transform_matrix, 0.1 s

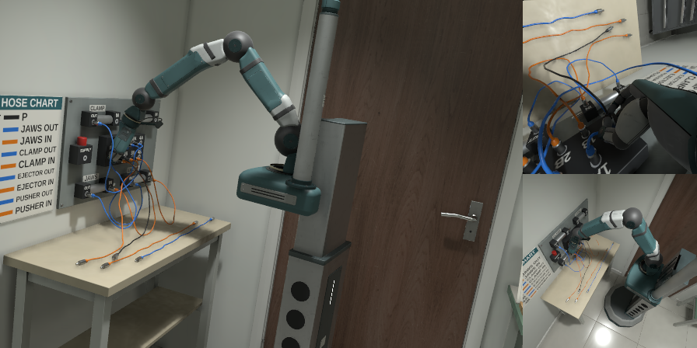R 634 157 265, 60 -42 -68, -16 77 -61, 3, tips 18 32 106, 19 57 108, 7 43 74. Base. Camera -587 1558 602, 42 -89 -18, -88 -45 15
matrix: -0.784 -0.157 0.601 0.634 -0.476 0.773 -0.419 0.157 -0.399 -0.614 -0.681 0.265; gripper: 0.003; thumb: 0.018 0.032 0.106; index: 0.019 0.057 0.108; middle: 0.007 0.043 0.074
base: 0.000 0.000 0.000

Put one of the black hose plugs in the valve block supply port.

matrix: -0.784 -0.156 0.601 0.636 -0.476 0.773 -0.420 0.158 -0.399 -0.615 -0.680 0.267; gripper: 0.000; thumb: 0.019 0.041 0.102; index: 0.021 0.050 0.104; middle: 0.007 0.043 0.071
